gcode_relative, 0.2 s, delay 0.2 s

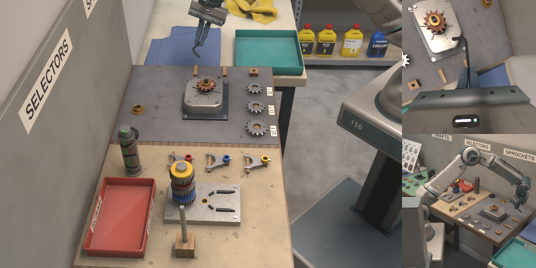R 289 -587 118, 38 -2 -92, 49 -84 22, 5. Base. Camera 994 284 809, -45 -56 -70, -77 64 -2

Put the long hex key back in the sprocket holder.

G91 G1 X-13.5 Y-0.7 Z-4.5 A5.5 B4.0 C-9.8 S0.5
